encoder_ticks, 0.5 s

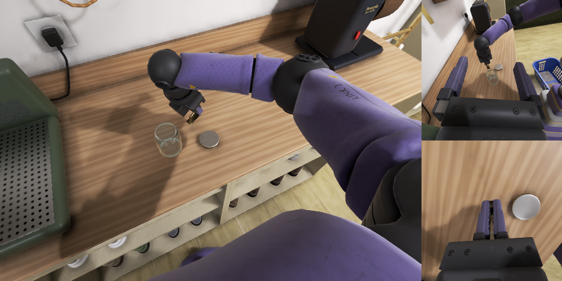R joints 71 30 -80 83 -130 97 119, 433 -163 64, 17 -35 -92, -92 -39 -2, 5. L joints 31 44 9 112 128 -81 120, 317 140 334, 9 -99 -7, -94 -6 -34, 68. Torso joints 390. Camera 102 -32 460, 48 -25 -84, -46 -89 0
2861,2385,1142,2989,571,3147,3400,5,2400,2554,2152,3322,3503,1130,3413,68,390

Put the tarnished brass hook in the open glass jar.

3044,2280,986,3002,546,3270,3447,0,2398,2553,2152,3322,3503,1130,3412,68,390
